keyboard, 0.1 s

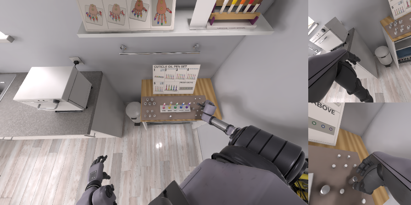R 458 897 346, 0 100 0, 63 0 78, 25, tips 15 27 124, 22 67 125, 5 67 125, -11 40 66, -27 38 59. L -290 731 -113, 0 100 0, 41 0 -91, 96, tips 15 12 123, 26 -105 124, 5 -106 125, -16 -106 122, -40 -102 103. Base. Camera 960, 0 92 40, 100 0 0

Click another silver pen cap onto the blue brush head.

R> f7 x6 thumb 0 4 1 index 0 -4 0 middle 0 -3 0
